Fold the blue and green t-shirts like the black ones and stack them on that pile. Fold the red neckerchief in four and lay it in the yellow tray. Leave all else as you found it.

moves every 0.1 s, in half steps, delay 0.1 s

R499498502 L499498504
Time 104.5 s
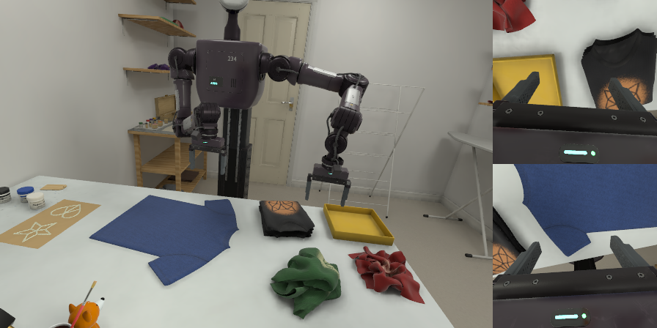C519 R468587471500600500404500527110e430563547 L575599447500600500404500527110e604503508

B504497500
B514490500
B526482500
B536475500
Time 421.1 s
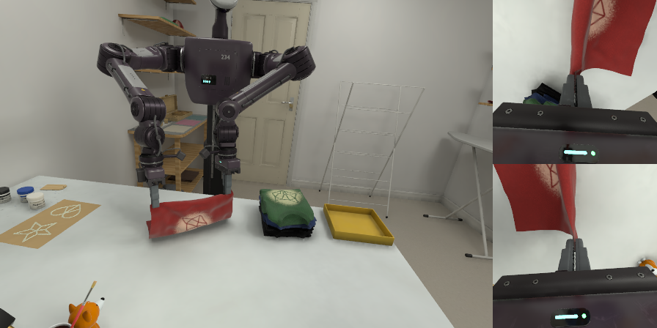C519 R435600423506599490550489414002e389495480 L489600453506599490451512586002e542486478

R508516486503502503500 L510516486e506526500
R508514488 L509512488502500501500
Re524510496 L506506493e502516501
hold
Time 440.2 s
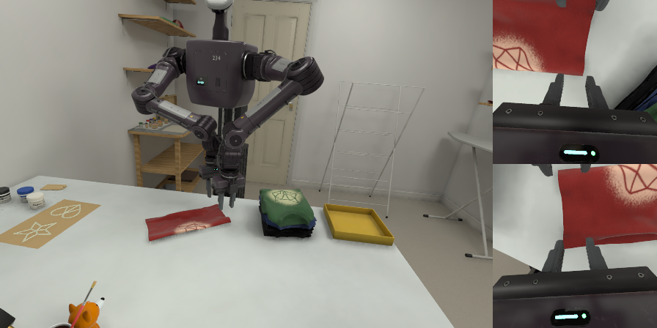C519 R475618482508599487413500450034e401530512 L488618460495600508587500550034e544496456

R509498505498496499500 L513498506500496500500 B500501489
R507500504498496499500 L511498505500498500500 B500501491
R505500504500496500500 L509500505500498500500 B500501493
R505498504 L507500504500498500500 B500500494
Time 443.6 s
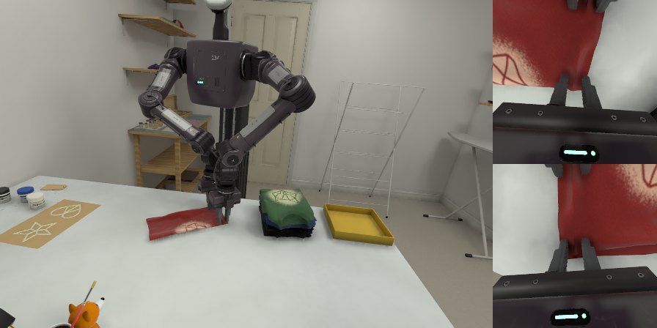C519 R474633482508599487413500450017e404535517 L485633460496600508587500550017e540510456

R494502500500500500495 L494502498499500502495
R492502500 L494502498
R492502500500500500497 L494502498500500500496
R492502500 L494502498
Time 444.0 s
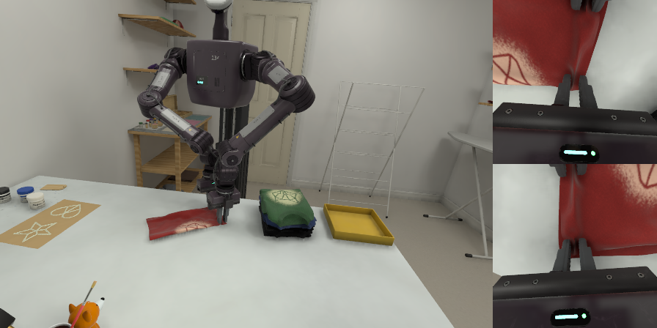C519 R473633482508599486413500450010e403534517 L485633459496600508587500550008e539510455

R492502500499500502497 L494502498498500499497
R492502500 L494502498
R494502500 L496502499
R494502498 L496502499
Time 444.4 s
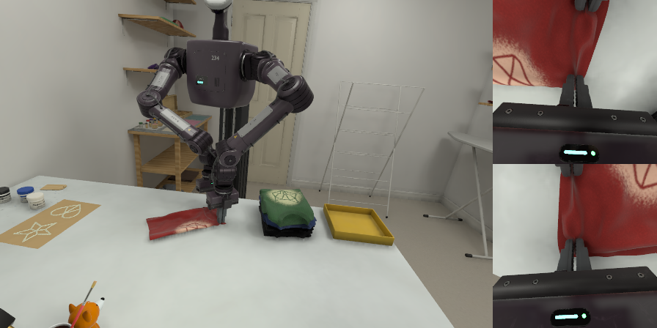C519 R472633482508599486413500450004e403534517 L484633459496600507587500550003e538510455

R494502498500500500495 L496500499
R494502500
hold
hold
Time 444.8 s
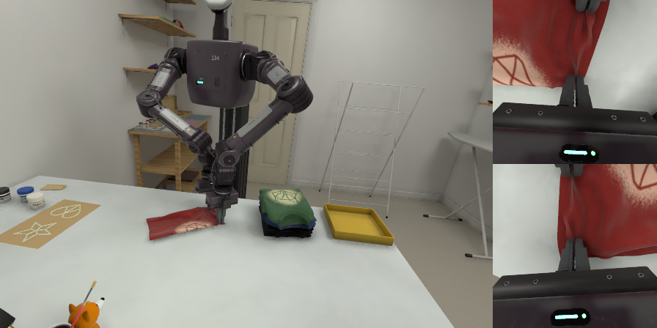C519 R472633481508599486413500450002e402534517 L483633458496600508587500550003e538510455

hold
R499502504500500500510
R501502504500500500512
R502502507
R506502508500500500518
R506502508
R505502505500500500506
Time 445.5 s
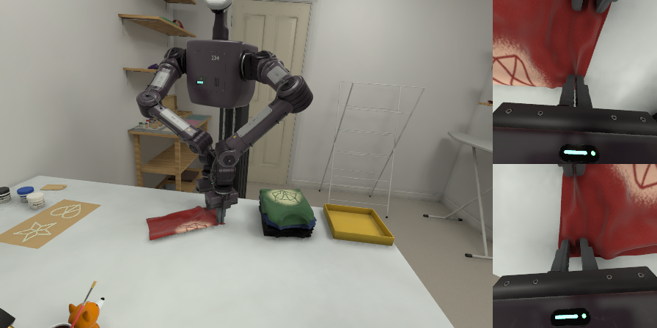C519 R473633482508599486413500450020e403534517 L483633458496600508587500550003e538510455

R505502505
R504502507500500500506
R504502507
R504502507500500500506
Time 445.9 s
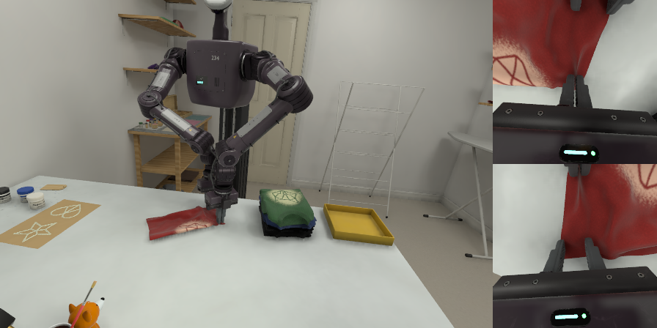C519 R474633482508599486413500450031e403535517 L483633458496600507587500550003e538510455

R505502505
R505502505
hold
hold
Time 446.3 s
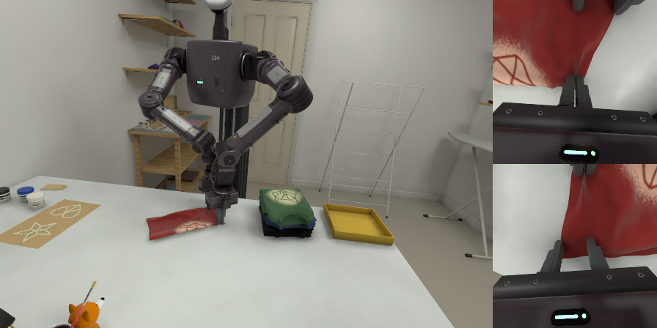C519 R475633483508599486413500450037e404535517 L483633458496600508587500550003e538510455

R498496508502500501500
R495490511504500501500
R492488512505502504500
R491492512507500504500
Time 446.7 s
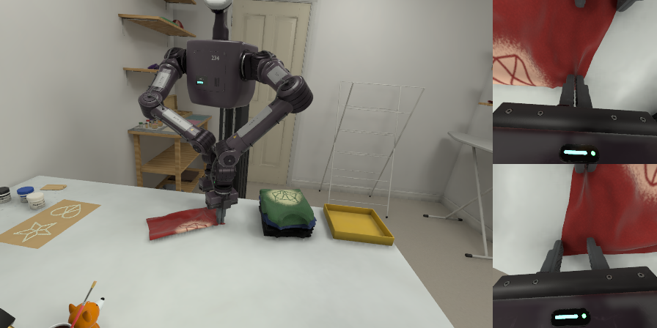C519 R475632484507599487413500450037e404535517 L483633458496600508587500550003e538510455

R495498509505500504500
hold
R499498502
hold
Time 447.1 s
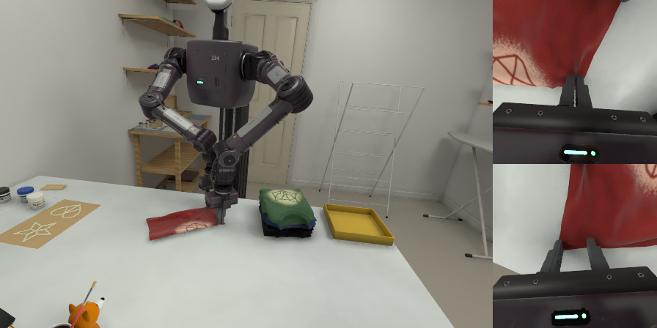C519 R474631486505599491413500450037e405535517 L483633458496600508587500550003e538510455

hold
hold
hold
R498500501
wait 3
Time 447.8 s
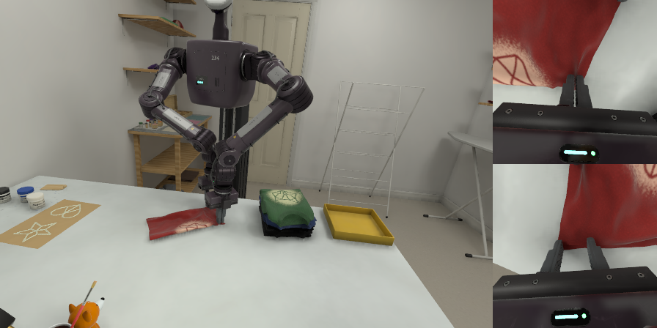C519 R473632485505599491413500451037e405535517 L483633458496600508587500550003e538510455

R499502504
R499504504
R499506504
R499508504
R498508506
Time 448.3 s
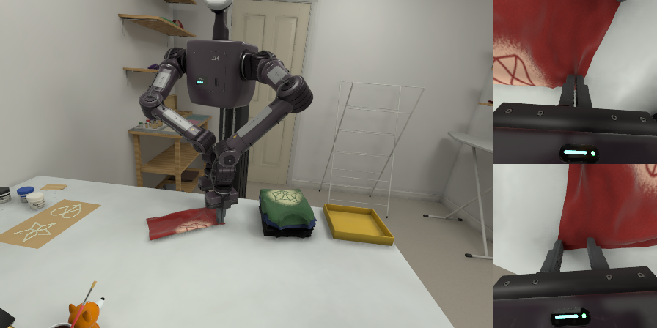C519 R473633486505599491413500451037e405535518 L483633458496600508587500550003e538510455

R498506506
hold
hold
R497504503500500500496
R495504503500500500493
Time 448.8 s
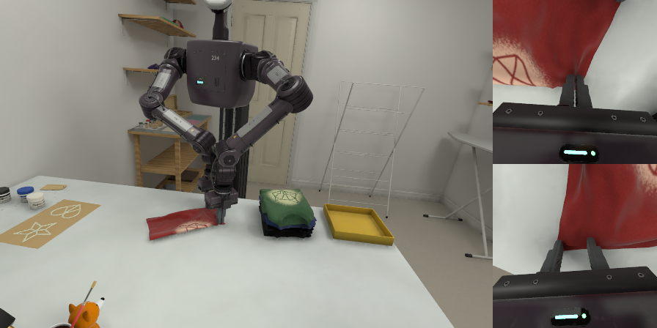C519 R473633486505599491413500451037e405536518 L483633458496600507587500550003e538510455

hold
R493504502500500500490
hold
R494504500500500500496
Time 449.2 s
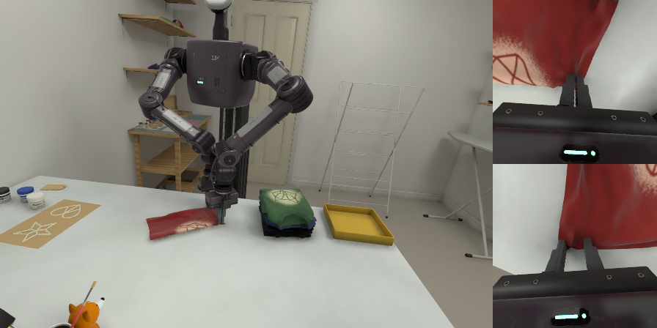C519 R473633486506599491413500451027e404536518 L483633458496600507587500550003e538510455

R494504500
R494504500500500500497
R492504500
R492504500500500500496
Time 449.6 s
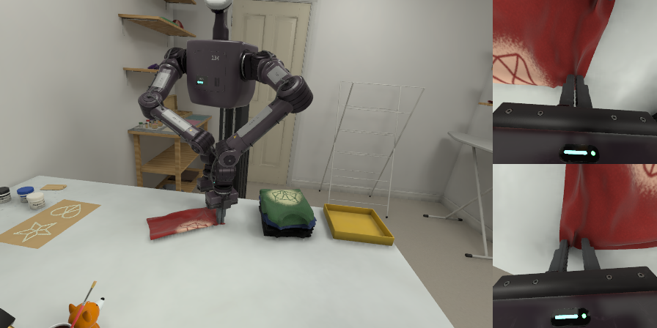C519 R472633485506599491413500450020e404535518 L483633458496600507587500550003e538510455

hold
R494504500499500502497
hold
R494504500500500500496
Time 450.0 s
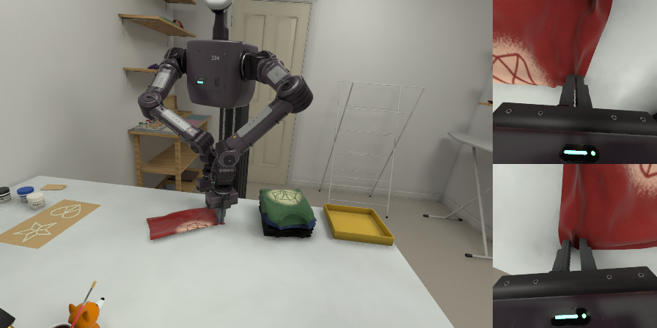C519 R472633485505599491413500450014e404535518 L483633458496600507587500550003e538510455

R492504500
R492504500500500500497
R492504500
R494504500
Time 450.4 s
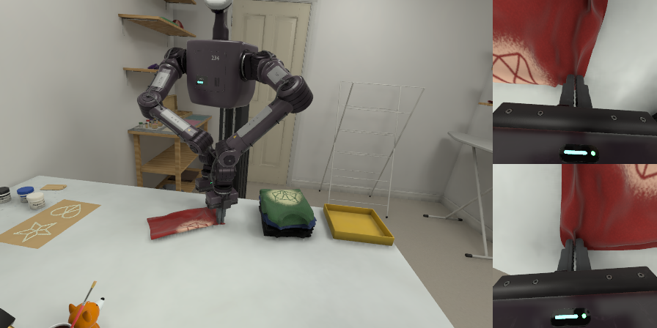C519 R471633485506599491413500450003e403535518 L483633458496600507587500550003e538510455

R494504500
R492504500500502500495
R492504500
R494504500
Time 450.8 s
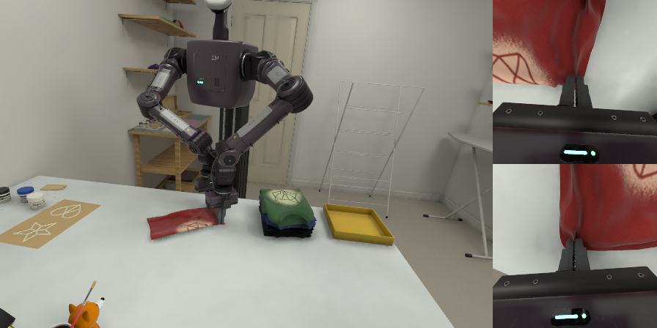C519 R470633484506599491413501451002e402535518 L483633458496600507587500550003e538510455

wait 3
R496502501499500502500
R494498500 L498496499499500502500
R494492500499500504500 L496490499499500504500
R494484498497500503500e501488490 L494484498496500505500
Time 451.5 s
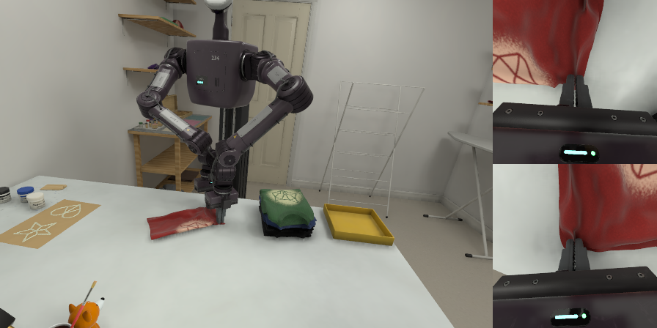C519 R469633484505599491413499451002e402535518 L483633458495600507587501550002e539509455

R494480498496498505500 L492480498496500505500
R490480499496500505500 L490480497497500503500
R488480497496500505500 L490480497497500503500
R486482496 L488480497496500505500
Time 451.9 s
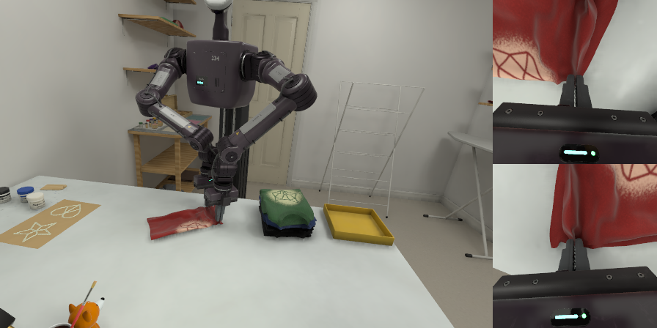C519 R468630483501599489413496451002e402533516 L481629457492600505587504549002e541508455

R489482495499500504500 L486482496
R488486497496500505500 L488486497499500504500
R492488498 L490490497499500504500
R494494500499500502500 L496494499
